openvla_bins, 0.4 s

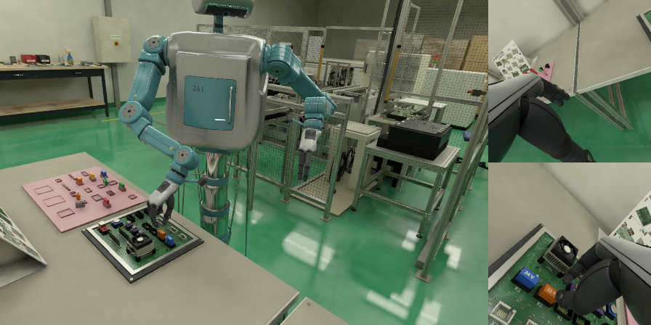R -266 192 959, -10 94 34, -70 18 -69, 4, tips 15 34 123, 16 61 125, 7 45 63. L 197 24 1008, -6 92 38, 20 -36 91, 96, tips 15 12 123, 21 -106 124, 4 -106 125. Base. Camera 622, 6 -92 -38

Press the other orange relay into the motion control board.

129 111 121 128 128 128 22 128 125 129 127 130 128 127 127 134 128 128 128 128 128 128 255 128 128 128 128 128 128 128 128 128 128 128 128
